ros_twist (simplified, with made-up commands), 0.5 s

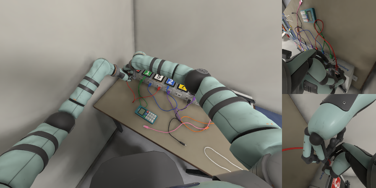R 674 -20 836, 23 -16 -96, 61 79 1, 2, tips 15 28 90, 16 49 92, 6 37 54. L 645 -2 865, 81 -29 -52, 54 71 46, 18, tips 14 -18 90, 14 -61 91, 5 -36 62. Base. Head -9 46. Camera 154 -12 1331, 57 -10 -82, -15 -99 2

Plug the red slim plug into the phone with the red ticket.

right_twist: {linear: {x: -0.001, y: 0.002, z: 0.001}, angular: {x: 0.01, y: 0.00, z: -0.01}}
right_gripper: {position: 0.000}
right_thumb: {thumb_x: 0.000, thumb_y: 0.000, thumb_z: 0.000}
right_index: {index_x: 0.000, index_y: 0.000, index_z: 0.000}
right_middle: {middle_x: 0.000, middle_y: 0.000, middle_z: 0.000}
left_twist: {linear: {x: -0.001, y: 0.002, z: -0.002}, angular: {x: 0.00, y: 0.00, z: 0.00}}
left_gripper: {position: 0.018}
left_thumb: {thumb_x: 0.000, thumb_y: 0.000, thumb_z: 0.000}
left_index: {index_x: 0.000, index_y: 0.000, index_z: 0.000}
left_middle: {middle_x: 0.000, middle_y: 0.000, middle_z: 0.000}
cmd_vel: {linear: {x: 0.000, y: 0.000}, angular: {z: 0.000}}
head: {pan: 0.00, tilt: 0.00}
